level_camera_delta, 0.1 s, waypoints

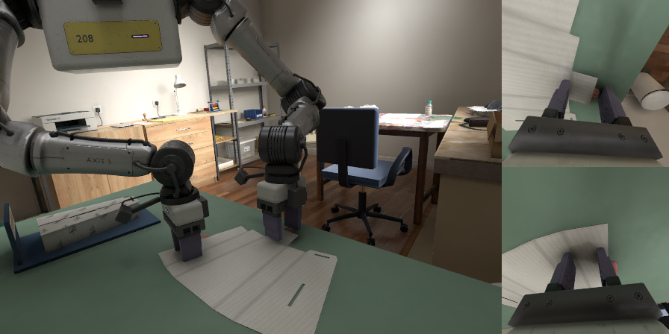R -148 302 521, 0 100 0, -50 0 86, 37. L 44 294 561, -3 100 -3, 72 4 69, 50. Base. Camera 316, -2 27 96, 100 8 0

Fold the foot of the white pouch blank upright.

R499504502500499500500 L497509498500498500500 B500500500
